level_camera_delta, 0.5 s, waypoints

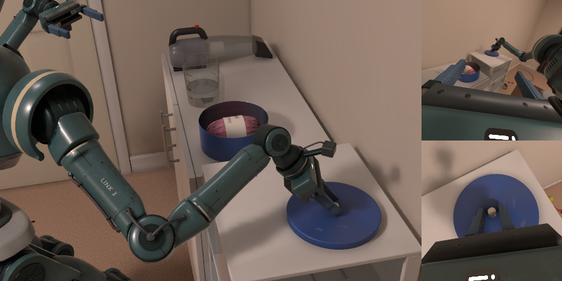R 215 772 874, 63 78 -5, -6 -2 -100, 30. L -383 550 1401, 78 7 -63, -63 6 -77, 110. Camera 888, -3 56 83, 100 6 0

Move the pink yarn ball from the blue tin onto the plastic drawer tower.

R494488502500500500517 L500500500
